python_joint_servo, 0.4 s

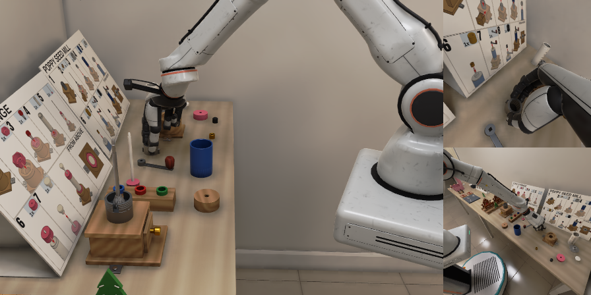R joints 0 38 100 -74 30 107, 745 -72 31, 14 11 -98, 59 -81 0, 34, tips 22 38 177, 34 93 178, 9 94 178, -14 57 87, -30 57 79. Torso joints 521. Base. Camera 105 914 606, 35 -82 -45, -91 -40 2
arm.servo_j([0.008, 0.665, 1.747, -1.291, 0.521, 1.864])
arm.gripper.move(0.034)
arm.move_thumb(0.022, 0.038, 0.177)
arm.move_index(0.034, 0.093, 0.178)
arm.move_middle(0.009, 0.094, 0.178)
arm.move_ring(-0.014, 0.057, 0.087)
arm.move_little(-0.030, 0.057, 0.079)
torso.move(0.521)
base.move(0.000, 0.000, 0.000)

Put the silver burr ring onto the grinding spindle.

arm.servo_j([0.009, 0.637, 1.751, -1.249, 0.526, 1.806])
arm.gripper.move(0.019)
arm.move_thumb(0.023, 0.054, 0.173)
arm.move_index(0.033, 0.085, 0.176)
arm.move_middle(0.008, 0.086, 0.176)
arm.move_ring(-0.014, 0.058, 0.081)
arm.move_little(-0.030, 0.058, 0.075)
